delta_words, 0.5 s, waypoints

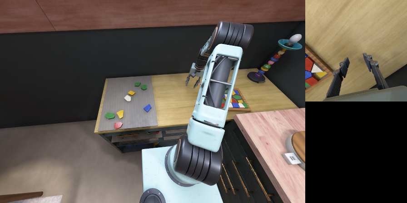R 317 638 631, 0 100 6, -93 -2 37, 54. Base. Head -6 54. Camera 1541, 0 81 58, 100 0 0

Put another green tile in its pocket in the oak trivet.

R left 192 down 1 away 14 tipnear 2 cw 16 tipleft 1 B500500500 E500499
